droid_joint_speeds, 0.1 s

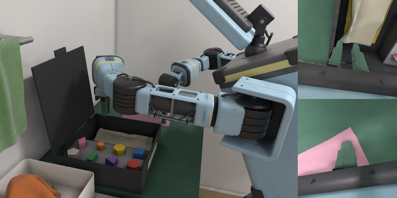R joints 114 30 -104 102 -97 75 -110, 485 -119 13, 2 0 -100, -6 100 0, 0. L joints 119 20 -90 63 91 -91 61, 632 151 127, -1 0 -100, -31 95 0, 20. Torso joints 395. Base. Camera -6 925 629, 45 -80 -40, -86 -51 6

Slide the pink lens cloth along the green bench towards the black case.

[-0.01, -0.04, -0.01, 0.24, -0.08, 0.03, 0.28, 1.00, 0.00, 0.00, 0.00, 0.00, 0.00, 0.00, 0.00, 0.81, 0.000, 0.000, 0.000, 0.00]
